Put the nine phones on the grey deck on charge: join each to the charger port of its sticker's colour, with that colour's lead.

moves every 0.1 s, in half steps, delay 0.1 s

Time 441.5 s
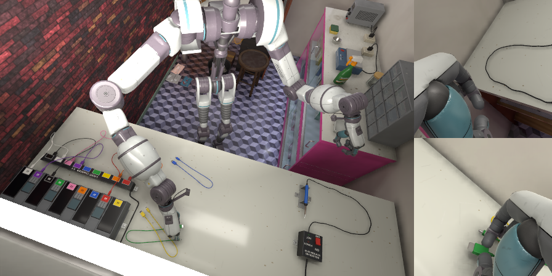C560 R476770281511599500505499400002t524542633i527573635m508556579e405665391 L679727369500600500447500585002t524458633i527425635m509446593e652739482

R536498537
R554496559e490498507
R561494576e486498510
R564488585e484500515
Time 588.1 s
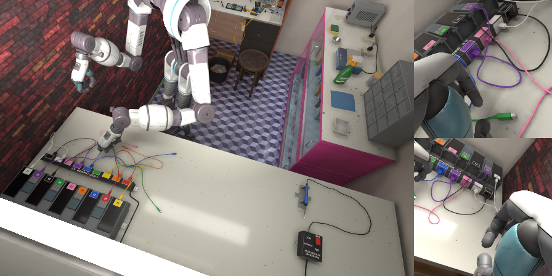C560 R342727459500600500453500412002t524542633i527575635m509554593e376756556 L374768390494599508572498569011t524464633i526420635m509446593e504742434

L500502500
hold
hold
hold
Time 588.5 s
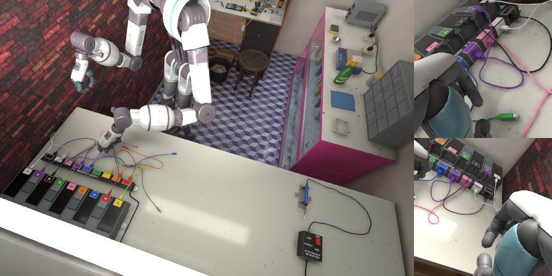C560 R341727459500600500453500412002t524542633i527575635m509554593e376755556 L375768389493599508572500569011t524464633i526420635m509446593e505742434

hold
hold
hold
L492508507500512500500t500501500i500499500
L483516514500526500500
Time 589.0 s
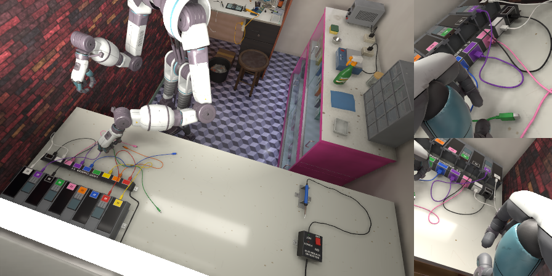C560 R341727459500600500453500412002t524542633i527575635m509554593e376755556 L374768389493599508573500568011t524464633i526420635m509446593e505742434

L478520517500536500500
L477522515500538500500
L481526512502528499500
L486526510502514499500
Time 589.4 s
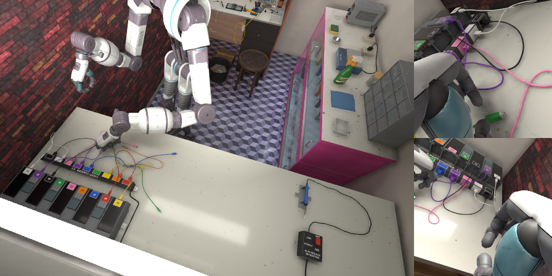C560 R341727459500600500453500412002t524542633i527575635m509554593e376755556 L370773393496600509588499548013t524465633i526419635m509446593e505739430

L494520506501506502500
L496516501
L496510499
L491502499
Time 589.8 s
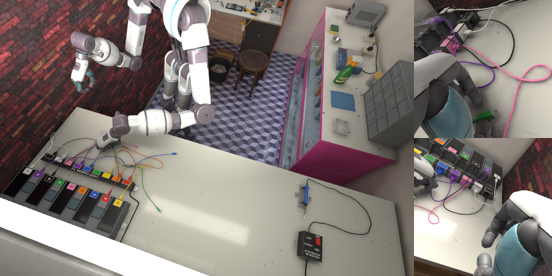C560 R341727459500600500453500412002t524542633i527575635m509554593e376755556 L369777394496599510590499544013t524465633i526419635m509446593e504739430

L491500497
L491500497
L491500497
L491500497
